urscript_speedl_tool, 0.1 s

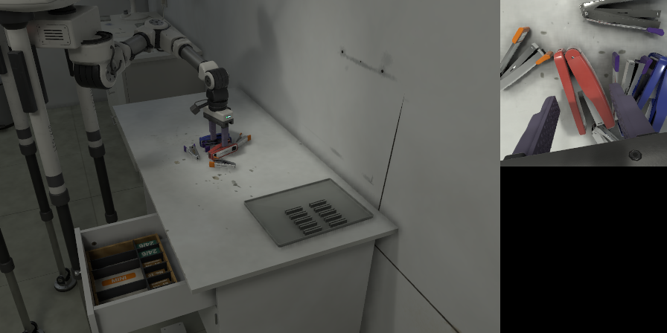R -111 740 1458, 0 100 0, -66 -1 75, 55. Base. Camera 942, 0 50 86, 100 0 0

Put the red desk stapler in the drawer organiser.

speedl(in_tool([0.007, 0.000, 0.056, 0.00, 0.00, 0.00]), a=5)
rq_move(128)
set_base([0.000, 0.000, 0.00])
